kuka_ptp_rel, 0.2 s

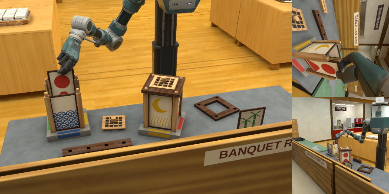R joints -17 25 53 119 30 -70 -53, 334 -584 246, 7 -67 -74, 99 12 -1, 0, tips 16 38 124, 23 54 125, 7 53 125, -10 43 56, -22 42 51. Torso joints 789. Base. Camera 1522 -503 800, -83 20 -51, 23 97 0

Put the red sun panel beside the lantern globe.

PTP_REL {A1 -0.31, A2 -2.36, A3 -0.94, A4 -2.19, A5 -0.47, A6 3.75, A7 -2.31}
GRIP(0.0)
